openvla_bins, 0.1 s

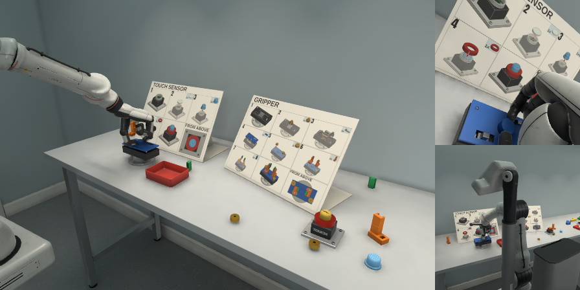R -308 -3 1222, 6 91 41, 77 -30 56, 11, tips 25 44 154, 25 87 156, 9 64 89, -15 60 80, -31 60 72. Base. Camera 521, -1 -93 -37

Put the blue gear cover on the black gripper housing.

128 129 129 128 128 128 0 128 128 128 128 128 128 128 128 128 128 128 128 128 128 128 128 128 128
